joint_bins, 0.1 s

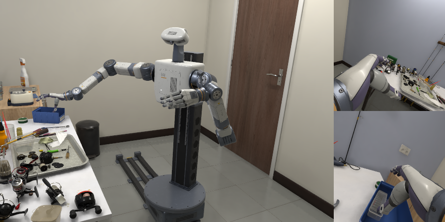R joints 67 89 -99 84 -21 -34 142, 537 -728 112, 60 -29 -75, 47 -63 62, 96, tips 15 -18 120, 21 111 121, 4 112 122, -12 112 118, -28 109 98. L joints 19 35 23 126 70 -70 51, 516 273 345, 39 -82 -41, -91 -29 -29, 96, tips 15 12 123, 21 -106 124, 4 -106 125, -13 -107 122, -28 -104 102. Torso joints 615. Base. Camera 1505 1000 671, -77 -57 -29, -60 80 4

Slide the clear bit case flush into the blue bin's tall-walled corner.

132 136 133 134 140 135 114 255 128 128 128 128 128 128 128 128 128 128 128 128 128 128 128 129 128 127 128 128 128 129 255 128 128 128 128 128 128 128 128 128 128 128 128 128 128 128 127 128 128 128
